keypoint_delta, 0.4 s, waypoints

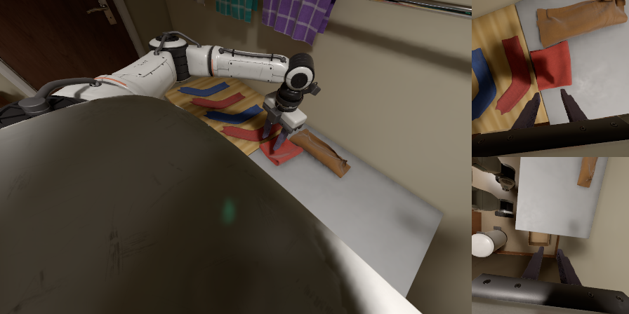R 475 264 -43, 11 99 9, 77 -14 63, 34. L 130 442 382, -6 100 7, 55 9 -83, 53. Base. Head 50 55. Camera 1296, 0 82 57, 100 0 0

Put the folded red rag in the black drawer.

R500500500 L583528489495503509499497511 B500500500 E500500
